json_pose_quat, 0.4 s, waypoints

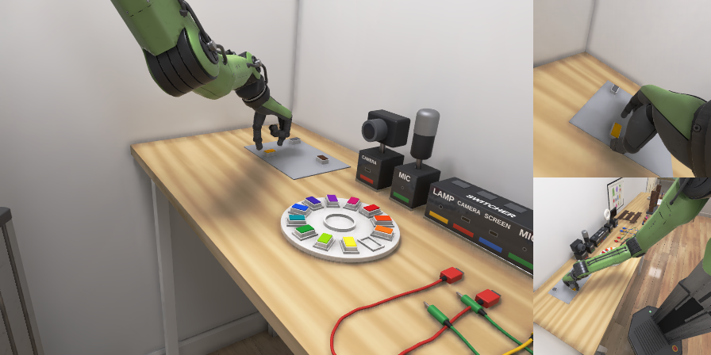R 491 -426 888, 8 5 -100, 64 -77 1, 29, tips 15 16 124, 15 77 126, 7 43 74, -10 40 66. Base. Camera -524 -526 1245, 91 9 -41, 12 -99 3
{"arm": {"position": [0.491, -0.426, 0.888], "rotation": [0.011, -0.939, -0.341, -0.047], "gripper": 0.029, "thumb": [0.015, 0.016, 0.124], "index": [0.015, 0.077, 0.126], "middle": [0.007, 0.043, 0.074], "ring": [-0.010, 0.040, 0.066]}, "base": [0.000, 0.000, 0.000]}

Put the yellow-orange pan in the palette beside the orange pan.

{"arm": {"position": [0.490, -0.427, 0.883], "rotation": [0.011, -0.939, -0.341, -0.049], "thumb": [0.015, 0.017, 0.124], "index": [0.015, 0.076, 0.126]}}
